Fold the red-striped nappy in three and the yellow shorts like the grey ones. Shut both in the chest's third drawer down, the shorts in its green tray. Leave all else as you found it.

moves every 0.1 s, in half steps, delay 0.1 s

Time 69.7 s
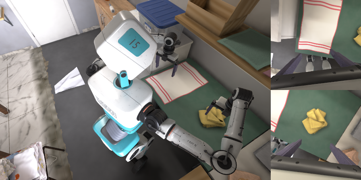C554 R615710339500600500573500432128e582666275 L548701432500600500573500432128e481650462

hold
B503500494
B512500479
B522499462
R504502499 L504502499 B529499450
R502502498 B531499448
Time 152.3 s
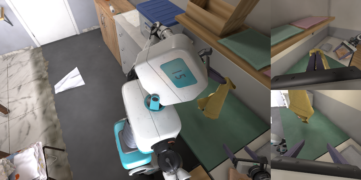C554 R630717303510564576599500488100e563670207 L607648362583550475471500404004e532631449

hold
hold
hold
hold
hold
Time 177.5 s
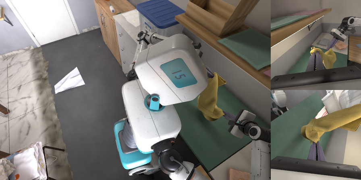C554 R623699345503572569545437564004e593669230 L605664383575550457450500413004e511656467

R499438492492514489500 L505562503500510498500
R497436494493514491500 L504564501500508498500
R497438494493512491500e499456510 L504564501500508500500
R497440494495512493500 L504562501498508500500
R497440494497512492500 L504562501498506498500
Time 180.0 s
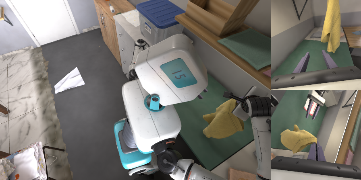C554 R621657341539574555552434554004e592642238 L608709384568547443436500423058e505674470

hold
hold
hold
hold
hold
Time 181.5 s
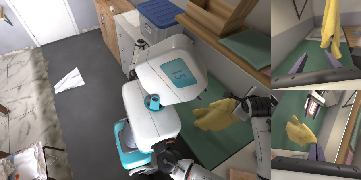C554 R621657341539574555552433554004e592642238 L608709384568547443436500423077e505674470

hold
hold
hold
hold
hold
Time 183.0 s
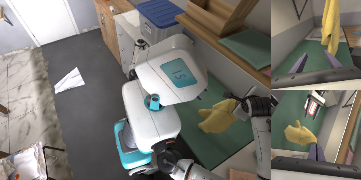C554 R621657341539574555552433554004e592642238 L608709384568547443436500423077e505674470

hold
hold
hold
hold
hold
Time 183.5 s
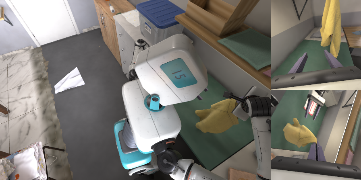C554 R621657341539574555552433554004e592642238 L608709384568547443436500423077e505674470

hold
hold
hold
hold
hold
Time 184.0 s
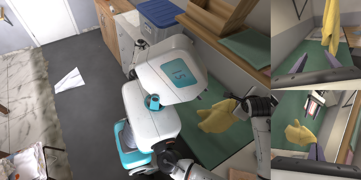C554 R621657341539574555552433554004e592642238 L608709384568547443436500423077e505674470

hold
hold
hold
hold
hold
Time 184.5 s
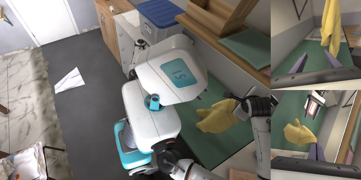C554 R621657341539574555552433554004e592642238 L608709384568547443436500423077e505674470

hold
hold
hold
hold
hold
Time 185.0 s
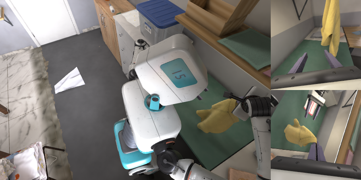C554 R621657341539574555552433554004e592642238 L608709384568547443436500423077e505674470

hold
hold
hold
hold
hold
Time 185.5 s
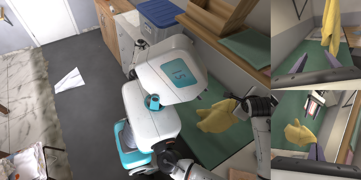C554 R621657341539574555552433554004e592642238 L608709384568547443436500423077e505674470

hold
hold
hold
hold
hold
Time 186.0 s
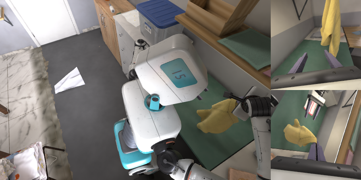C554 R621657341539574555552433554004e592642238 L608709384568547443436500423077e505674470

hold
hold
hold
hold
hold
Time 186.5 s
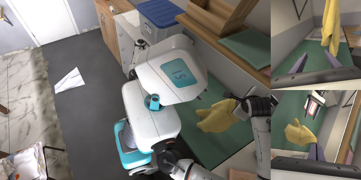C554 R621657341539574555552433554004e592642238 L608709384568547443436500423077e505674470

hold
hold
hold
hold
hold
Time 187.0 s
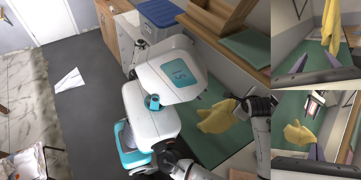C554 R621657341539574555552433554004e592642238 L608709384568547443436500423077e505674470

hold
hold
hold
hold
hold
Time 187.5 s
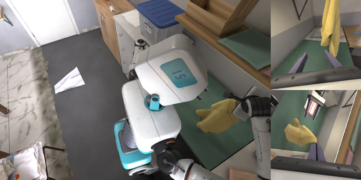C554 R621657341539574555552433554004e592642238 L608709384568547443436500423077e505674470

hold
hold
hold
hold
hold
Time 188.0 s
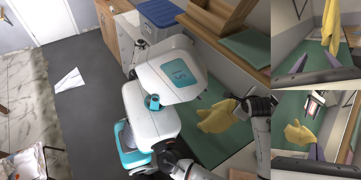C554 R621657341539574555552433554004e592642238 L608709384568547443436500423077e505674470

hold
hold
hold
hold
hold
hold
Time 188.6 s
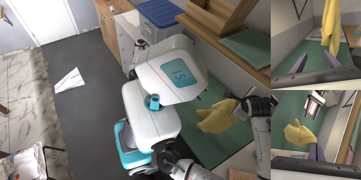C554 R621657341539574555552433554004e592642238 L608709384568547443436500423077e505674470

hold
hold
R500500500502502502500
R500500500502504502500
R500500500501506504500 L500498500
R498500500501508508500
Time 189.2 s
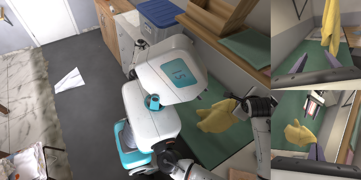C554 R621657341539574555553433553004e592642238 L608709384568547443436500423077e505674470

R498500500503512510500 L498496502
R500500498504514512500 L498494502
R500498498504518514500 L498494502
R498500498504522516500 L498494502
R498500500505524520500 L499492504
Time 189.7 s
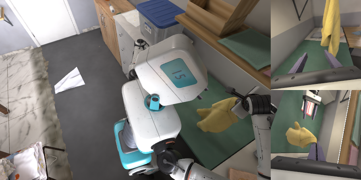C554 R621657340538577552565438544004e592641240 L608708384568547443436500423077e504673470

R498500500507526521500 L499492504500502500500
R498500498507528521500 L499492504
R498500498507530521500 L499490504
R498500498507530521500 L499490504
R498500500507530519500 L499490504500500500497
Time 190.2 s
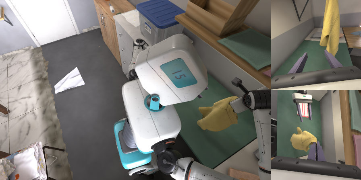C554 R620657340535581547585451520004e593638243 L607705385567547443435500424077e503673470

R498500500507530519500e495484507 L497490505500500500497
R498500498507530519500 L497492505
R498500498507530519500 L498492502
R498500498509530519500 L498492502500502500500
R498500500508530517500 L499492504
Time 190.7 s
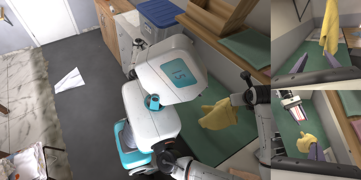C554 R620657340533584543594466494004e592635245 L606703386567547443435500424074e501672470

R498500500506532517500 L499490504
R498500498506532517500 L499490504
R498500498508532517500 L497492505
R500500498508532517500 L496492503
R500500500506532515500e495488505 L498492502
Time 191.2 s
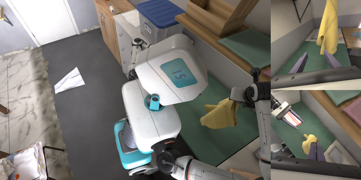C554 R619657340531587539592484463004e592633247 L606701387567547442435500424074e500672470

R498500500506532515500 L499492504
R496500501508532515500 L499490504
R498500498508532515500 L499490504500502500500
R500500498506532515500 L499492504
R500500500506534515500 L499492504
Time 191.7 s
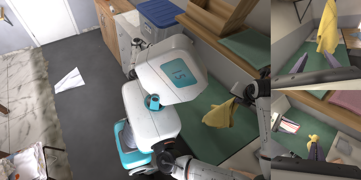C554 R619657340529589536577501436004e591631249 L605698388567547442434500424074e499671470

R498500500508534515500 L499492504500500500497
R498500498508532513500e492488501 L498492502500500500497
R498500498506532513500 L498492502500500500497
R498500498506534513500 L496492503500500500497
R498500498506534515500 L497492505
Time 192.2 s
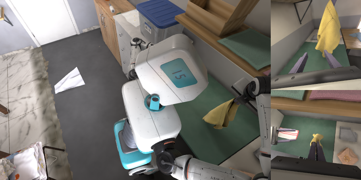C554 R618658339527591533549516414004e590628250 L605696389566547442434500425071e498671470

R498498500508534513500 L499492504
R500500500506534513500 L499492504500502500500
R500500500506532513500 L498492502
R498500500506532511500 L498492502
R498500498505530509500 L498494502
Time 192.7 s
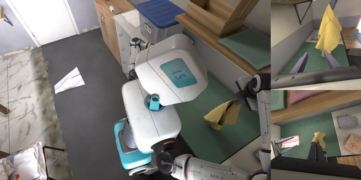C554 R618658339525592529519525405004e589626252 L604694390566547441433500425071e497670470

R498500498505526509500e492490503 L499494504
R500500498503522510500
R500498500503518508500 L498496502
R500500500503516506500 L498496502
R498500500501512504500
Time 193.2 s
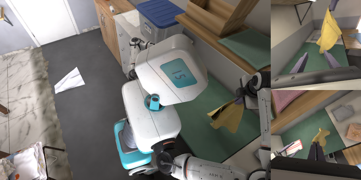C554 R618658339523593527490530405004e588624253 L604692391566547441433500425071e496670470

R498500500500508502500 L500498500
R500500500
R502500498500502500500
hold
hold
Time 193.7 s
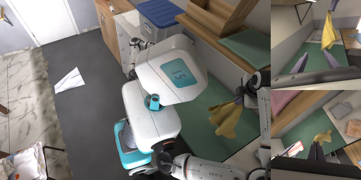C554 R618658339523594526482530406004e588624254 L604692391566547441433500425071e496670470

hold
hold
hold
hold
hold
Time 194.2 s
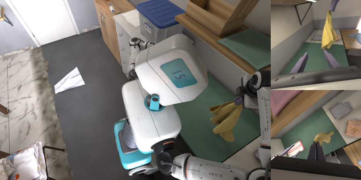C554 R618658339523594526482530406004e588624254 L604692391566547441433500425071e496670470

hold
hold
hold
hold
hold
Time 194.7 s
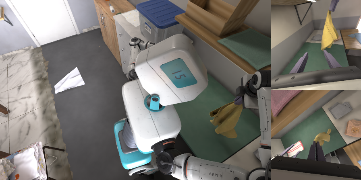C554 R618658339523594526482530406004e588624254 L604692391566547441433500425071e496670470

hold
hold
hold
hold
hold
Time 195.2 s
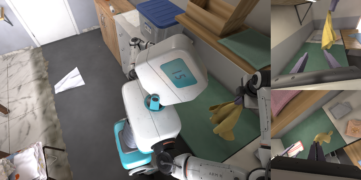C554 R618658339523594526482530406004e588624254 L604692391566547441433500425071e496670470

hold
hold
hold
hold
hold
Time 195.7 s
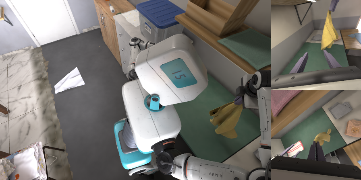C554 R618658339523594526482530406004e588624254 L604692391566547441433500425071e496670470

hold
hold
hold
hold
hold
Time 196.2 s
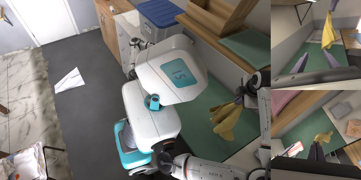C554 R618658339523594526482530406004e588624254 L604692391566547441433500425071e496670470

hold
hold
hold
hold
hold
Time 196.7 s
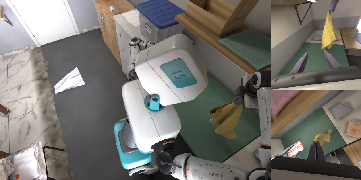C554 R618658339523594526482530406004e588624254 L604692391566547441433500425071e496670470

hold
hold
hold
hold
hold
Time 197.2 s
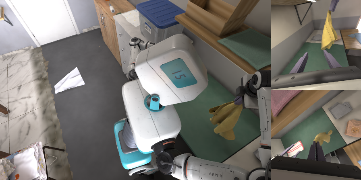C554 R618658339523594526482530406004e588624254 L604692391566547441433500425071e496670470

hold
hold
hold
hold
hold
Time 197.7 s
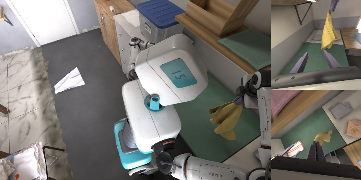C554 R618658339523594526482530406004e588624254 L604692391566547441433500425071e496670470

hold
hold
hold
hold
hold
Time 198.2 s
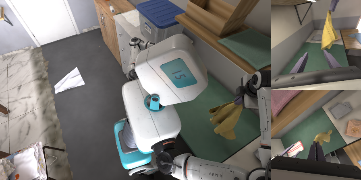C554 R618658339523594526482530406004e588624254 L604692391566547441433500425071e496670470

hold
hold
hold
hold
hold
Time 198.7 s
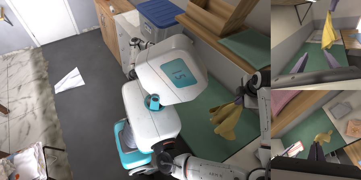C554 R618658339523594526482530406004e588624254 L604692391566547441433500425071e496670470

hold
hold
L497498496
L495496491500498500497
L489494481500494500500
L482494472500492500500
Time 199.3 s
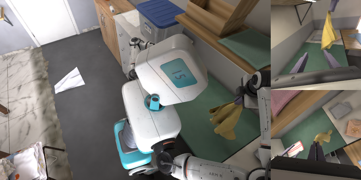C554 R618658339523594526482530406004e588624254 L603691391566547441434500425071e496670470

L477492465500490500500
L474490457500488500497
L476490457500488500500
L484494474
L495498493
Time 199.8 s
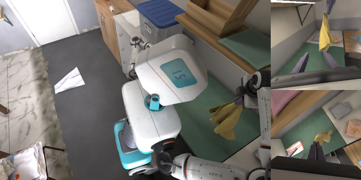C554 R618658339523594526482530406004e588624254 L597689380572547449442500419065e499668470

hold
hold
hold
L504500499 B499500501
R506498497500502500500 L508500499 B497500503
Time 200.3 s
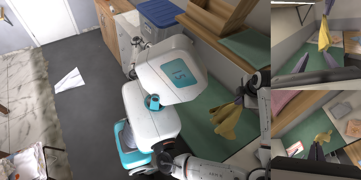C554 R618658339523594526482530406004e588624254 L597689379572547449442500418065e500668470

R510498497 L512500498 B495500507
R514500496500502500500 L516500498500502500500e516494498 B492500511
R520500497 L522500497500504500500e522494497 B490500513
R523498493500504500500 L527498494500504500500e528496498 B488500516
R525500489502506500500 L531500492500504500500e536496495 B487500518
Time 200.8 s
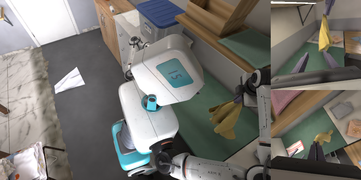C554 R617658341523594526484530406004e588624256 L596689381573547450444500417065e496667469

R526500486502506498500 L535500491500504500500e536496497 B486500519
R528498484500506498500 L537500489500506500500 B486499519
R530500480500506500500 L537500487500508500500 B486499519
R530500480500508500500 L536500485500506500500 B486500518
R524498481500508500500 L534500485500506498500 B487500517
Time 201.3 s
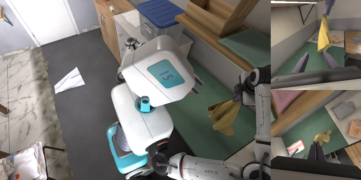C554 R617658343522594527485531406004e587626258 L595689382573548451445500417065e490666465

R520498481500506500500 L528500486500506498500 B490500515
R517500479500506500500 L524500485500506500500 B492500511
R515502480500506500500 L522500485500506500500 B494500508
R507500481500504498500 L514500486500504500500 B496500505
R504498485500504498500 L509500489500502500500
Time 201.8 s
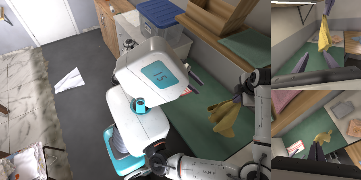C554 R617658341523594527484531406004e585627258 L595689381573547451444500417065e487666461

R503498490 L507500491500502500500
R501500492 L505500493
R499500494 L501500496
R500498498500502500500
Re496494501
